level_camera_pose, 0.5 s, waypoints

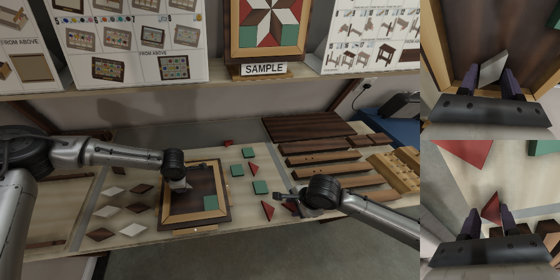R 325 578 139, 0 100 0, -8 0 100, 40. L -120 570 227, 0 100 0, 12 0 -99, 46. Base. Head 5 51. Camera 618, 0 78 63, 100 0 0
R581645285500600500492500600040 L470642307500600500512500401046 B500500500 E500500

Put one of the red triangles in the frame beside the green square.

R581642285500600500492500600028 L470640307500600500512500401056
